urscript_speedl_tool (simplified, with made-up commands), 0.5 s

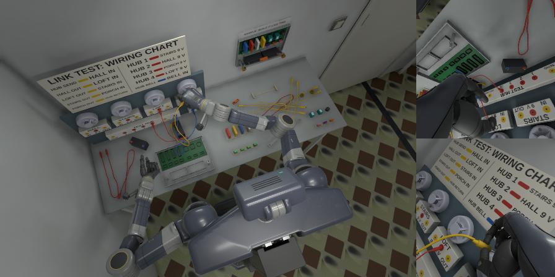R -153 1090 606, -47 80 36, -67 -59 45, 0, tips 18 35 106, 19 55 109, 7 45 62, -10 43 56, -22 42 50. L -350 1233 366, -29 0 96, -25 -97 -7, 17, tips 15 -25 124, 15 -70 125, 6 -44 74, -9 -40 66, -22 -39 60. Base. Camera 1474, -3 93 36, 100 3 0

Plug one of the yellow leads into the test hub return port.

right: speedl(in_tool([0.005, 0.109, -0.109, -0.25, -0.04, 0.16]), a=5)
right: rq_move(254)
right: set_thumb([0.000, 0.000, 0.000])
right: set_index([0.000, 0.000, 0.000])
right: set_middle([0.000, 0.000, 0.000])
right: set_ring([0.000, 0.000, 0.000])
right: set_little([0.000, 0.000, 0.000])
left: speedl(in_tool([0.000, 0.000, 0.000, 0.00, 0.00, 0.00]), a=5)
left: rq_move(210)
left: set_thumb([0.000, 0.000, 0.000])
left: set_index([0.000, 0.000, 0.000])
left: set_middle([0.000, 0.000, 0.000])
left: set_ring([0.000, 0.000, 0.000])
left: set_little([0.000, 0.000, 0.000])
set_base([0.000, 0.000, 0.000])
